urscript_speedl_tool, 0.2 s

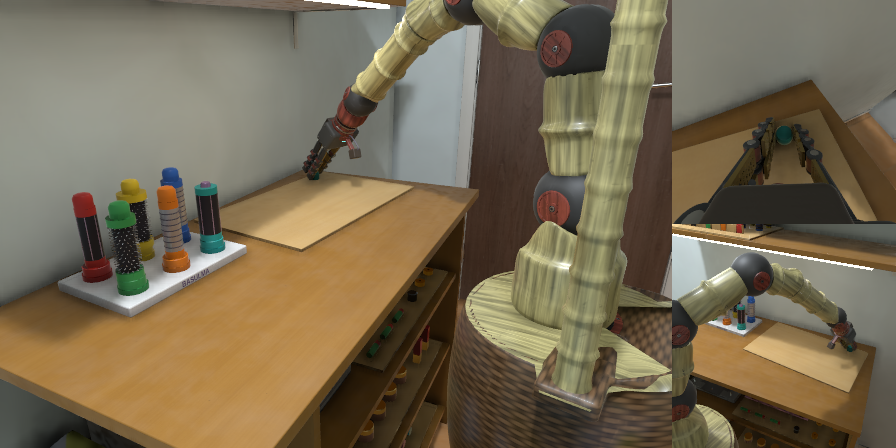R -63 350 1368, -44 75 50, 76 1 66, 29. Camera 390, 0 36 93, 100 1 0

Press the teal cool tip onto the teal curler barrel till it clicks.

speedl(in_tool([0.000, 0.000, 0.000, 0.00, 0.00, 0.00]), a=5)
rq_move(223)
